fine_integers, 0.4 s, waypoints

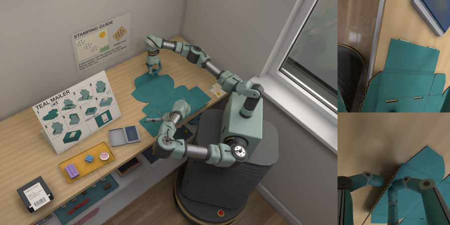R 581 -372 884, -18 14 -97, -77 60 23, 12, tips 0 -28 133, 7 2 134, -7 2 133. L 444 35 869, 39 4 -92, 92 10 39, 142, tips 0 108 127, 93 -54 130, -96 -55 128. Base. Camera 360 1044 2360, 3 -61 -79, -97 -20 11
58122,-37237,88411,13297,-27198,-3158,1212,0,-2831,13276,650,196,13388,-683,183,13314,44415,3505,86895,18955,21213,4267,14210,0,10820,12733,9324,-5358,13041,-9564,-5515,12843,0,0,0

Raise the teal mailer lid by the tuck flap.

58086,-37237,88441,13300,-27203,-3144,1392,0,-1376,12504,-1494,-968,11000,1383,-912,11033,44449,3859,85716,19062,21121,5012,14210,0,10801,12763,9490,-5431,12864,-9507,-5481,12859,4,0,1
